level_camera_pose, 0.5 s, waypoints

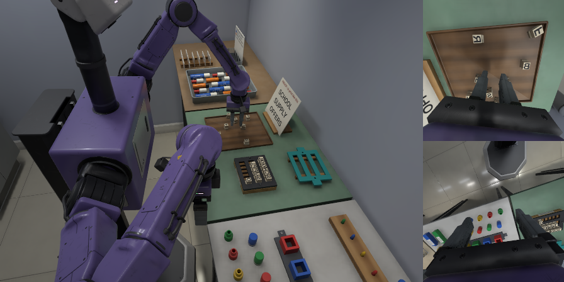R -22 583 389, 0 100 0, -3 0 100, 94. L 118 751 919, 1 100 -1, -100 1 7, 27. Base. Camera 819, 1 69 73, 100 -1 0
R495646347500600500497500600094 L529688480501600499400501507027 B500500500

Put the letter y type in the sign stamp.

L523689506500600500402500518027 B500500501
